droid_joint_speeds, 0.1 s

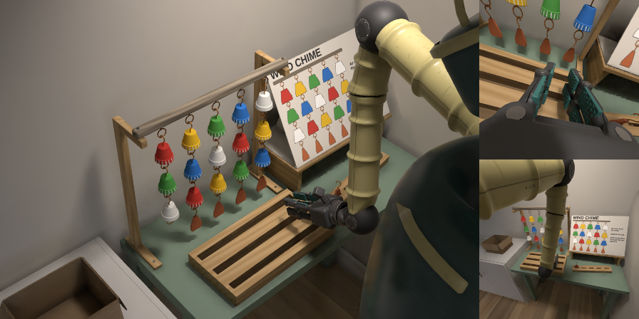R joints 101 8 6 119 -13 80 -12, 681 -171 110, 89 18 -42, 20 -98 -1, 26. Torso joints 824. Camera -308 685 1403, 63 -42 -66, -55 -83 1

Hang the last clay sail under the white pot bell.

[0.06, 0.24, -0.39, 0.06, -0.58, 0.03, 0.18, 0.77, 0.000]
